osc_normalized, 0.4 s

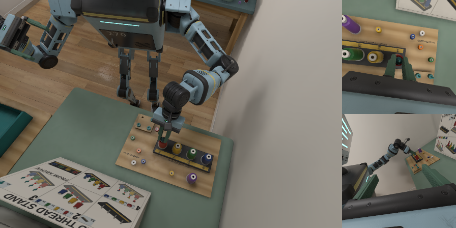R 381 -245 315, 26 96 -11, 89 -28 -36, 110. L 619 242 109, 44 -15 -89, -32 -95 0, 16. Base. Camera 860 259 778, -47 1 -88, -9 99 6

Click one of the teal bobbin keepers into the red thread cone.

[0.000, 0.000, 0.000, 0.000, 0.000, 0.000, -1.00, 0.001, -0.001, -0.028, 0.000, 0.000, 0.000, 0.41, 0.000, 0.000, 0.000]
